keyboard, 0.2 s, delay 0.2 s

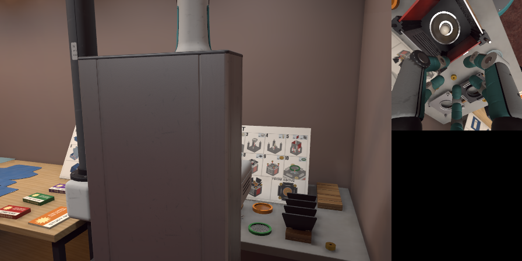R -5 279 1031, -1 100 -3, -93 0 37, 47, tips 0 -32 146, 30 -9 147, 18 25 146, -18 25 146, -30 -10 146. Base. Camera 1262, 0 17 99, 100 1 0

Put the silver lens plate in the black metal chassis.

> a13 f5 w30 z35 thumb 0 -7 0 index 7 -2 0 middle 4 5 0 ring -4 5 0 little -6 -2 0
